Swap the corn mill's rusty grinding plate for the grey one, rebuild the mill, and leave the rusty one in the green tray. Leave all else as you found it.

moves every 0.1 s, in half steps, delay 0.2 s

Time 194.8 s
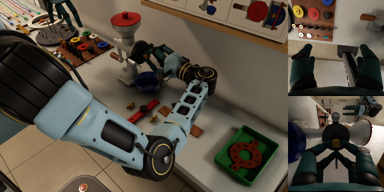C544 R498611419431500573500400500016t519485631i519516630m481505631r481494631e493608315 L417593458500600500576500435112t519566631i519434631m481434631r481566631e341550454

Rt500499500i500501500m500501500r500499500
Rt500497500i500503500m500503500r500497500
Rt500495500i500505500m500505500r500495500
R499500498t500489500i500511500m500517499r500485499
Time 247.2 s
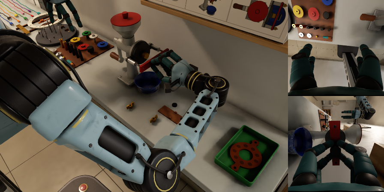C544 R503611407431499572501400500007t519487630i519510630m481510630r481488631e494606306 L417593458500600500576500435112t519566631i519434631m481434631r481566631e341550454

R490498507
hold
R496498501
hold
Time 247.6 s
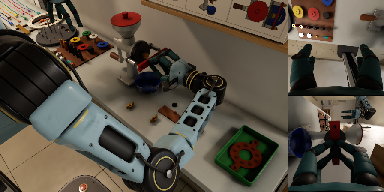C544 R501611408431499572502400500007t519487630i519510630m481510630r481488631e494606307 L417593458500600500576500435112t519566631i519434631m481434631r481566631e341550454

hold
hold
hold
hold
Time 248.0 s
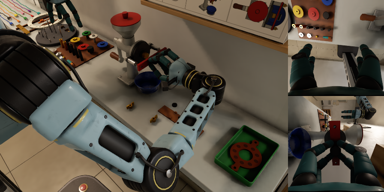C544 R501611409431499572502400500007t519487630i519510630m481510630r481488631e494606307 L417593458500600500576500435112t519566631i519434631m481434631r481566631e341550454

R490498507
R482498516
R478498521
R480498520m500479489
